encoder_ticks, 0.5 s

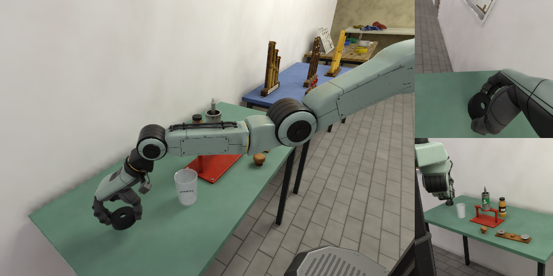R joints -51 57 35 -3 -56 5, 590 652 882, 0 0 -100, 68 74 0, 61, tips 20 12 149, 31 92 150, 8 92 150, -13 49 75. Torso joints 609. Camera 94 780 1401, 61 -60 -52, -71 -70 -3
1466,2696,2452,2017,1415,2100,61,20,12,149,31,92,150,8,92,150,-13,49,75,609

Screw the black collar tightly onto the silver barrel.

1466,2698,2447,2017,1418,2101,46,21,32,147,30,80,149,8,81,148,-13,50,70,662
